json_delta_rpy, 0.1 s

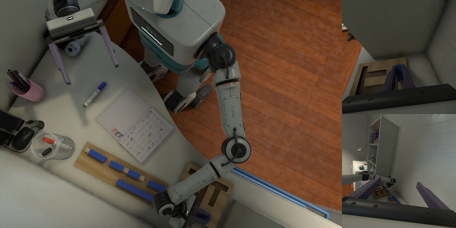R 396 22 433, 39 92 -9, 92 -39 7, 128. L 481 606 39, -21 68 -70, 96 30 0, 21. Base. Camera 429 350 1104, -14 -12 -98, -69 72 1

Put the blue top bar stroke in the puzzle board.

{"left": {"grip": 0.28}}
